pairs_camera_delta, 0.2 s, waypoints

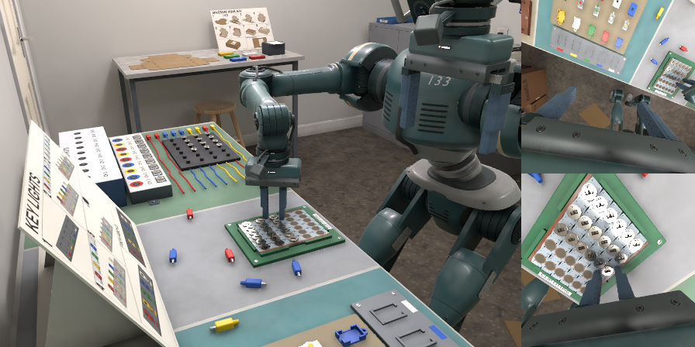R 29 84 968, 2 91 41, -99 -4 15, 24. L 238 -56 581, 3 91 41, -54 -33 77, 110. Base. Camera 501, -3 -91 -41

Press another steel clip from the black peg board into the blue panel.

R: position x=-1 y=-4 z=-2 | L: position x=+0 y=+0 z=+0 | base forward=+0 left=+0 turn_left=+0.0
